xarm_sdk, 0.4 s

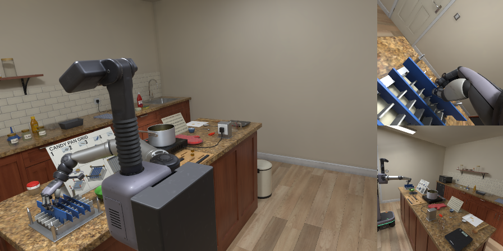R 565 9 92, 2 12 -99, -2 99 12, 0, tips 12 35 104, 20 44 105, 6 45 105, -9 36 47. Base. Camera -480 450 657, 56 -79 -26, -82 -56 -8
arm.set_servo_cartesian([564.9, 9.0, 92.2, 173.1, 1.1, -178.8])
arm.set_gripper_position(0)
arm.move_thumb(12.2, 35.1, 104.1)
arm.move_index(20.3, 44.4, 105.0)
arm.move_middle(5.6, 44.7, 104.7)
arm.move_ring(-9.1, 36.5, 47.2)
base.move(0.0, 0.0, 0.0)

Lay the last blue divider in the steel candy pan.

arm.set_servo_cartesian([563.6, 9.8, 90.3, 174.7, 1.8, -179.3])
arm.move_thumb(15.3, 65.2, 87.1)
arm.move_index(16.6, 31.2, 98.9)
arm.move_middle(3.9, 28.0, 93.9)
arm.move_ring(-8.6, 36.0, 47.2)
base.move(-0.1, 0.1, 0.0)
